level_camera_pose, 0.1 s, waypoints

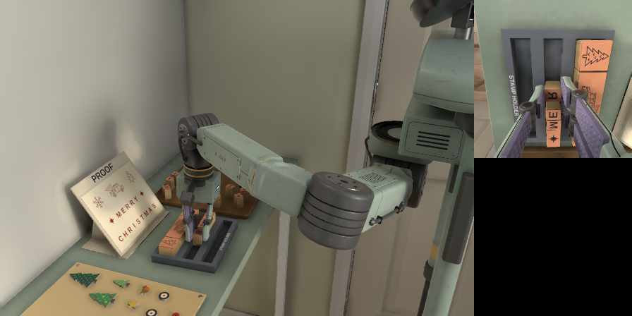R -85 589 874, -4 100 2, -96 -4 26, 21. Base. Camera 633, 0 42 91, 100 0 0
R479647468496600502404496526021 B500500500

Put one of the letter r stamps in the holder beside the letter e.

R479648469499600500404499526000
